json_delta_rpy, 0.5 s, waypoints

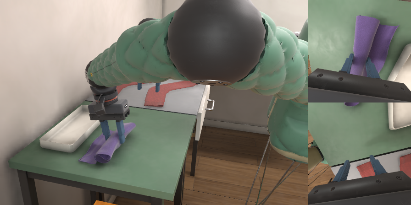R 618 106 913, 0 0 -100, 100 3 0, 60. L 632 369 833, -17 0 -98, 98 3 -17, 36. Base. Camera 288 1052 1283, 28 -87 -40, -95 -32 2

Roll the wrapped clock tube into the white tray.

{"right": {"position": {"x": 0.4, "y": -0.5, "z": -0.2}}, "left": {"position": {"x": 72.1, "y": -57.8, "z": 33.4}, "rotation": {"roll": 0.3, "pitch": -13.6, "yaw": 1.6}, "grip": 0.26}}
